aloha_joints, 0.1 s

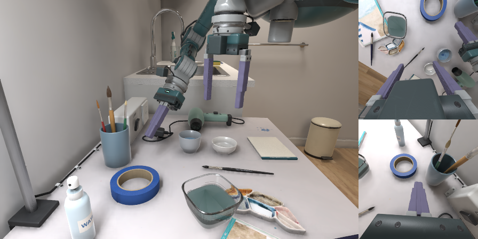R joints -5 48 -40 110 -3 -42 -126, 335 -210 826, 67 10 -74, 16 -99 1, 0. L joints 65 0 -86 99 66 -97 97, 237 -47 943, 0 0 -100, 0 -100 0, 80. Torso joints 632. Camera 612 234 1057, -61 -71 -34, -76 65 1
[1.143, 0.008, -1.507, 1.734, 1.156, -1.692, 1.687, 1.00, -0.085, 0.837, -0.707, 1.919, -0.056, -0.738, -2.200, 0.00, 0.632]

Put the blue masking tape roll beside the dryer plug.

[1.144, 0.007, -1.507, 1.734, 1.156, -1.692, 1.687, 1.00, -0.069, 0.821, -0.712, 1.904, -0.052, -0.744, -2.206, 0.00, 0.632]
